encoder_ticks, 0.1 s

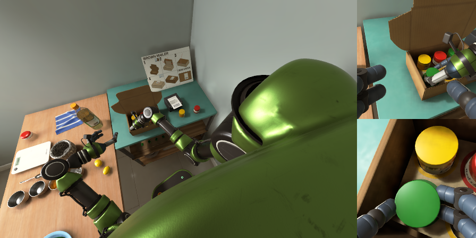R joints -11 8 89 48 -72 75, 599 -28 860, 47 19 -86, 19 -98 -11, 39, tips 0 -28 145, 12 28 147, -12 28 146. L joints 13 -4 123 72 -105 46, 514 120 1052, 68 -53 -50, -61 -79 0, 66, tips 0 42 145, 12 -41 146, -12 -41 146. Torso joints 665. Base. Camera 87 -38 1655, 41 -29 -86, -58 -81 0
1925,2137,3062,2600,1229,2901,39,0,-28,145,12,28,147,-12,28,146,2193,2006,3447,2866,857,2573,66,0,42,145,12,-41,146,-12,-41,146,665,0,0,2048

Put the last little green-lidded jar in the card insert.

1925,2137,3060,2601,1229,2900,25,0,-24,144,12,25,147,-12,25,146,2183,2027,3426,2862,866,2575,66,0,41,145,12,-41,146,-12,-41,146,665,0,0,2048
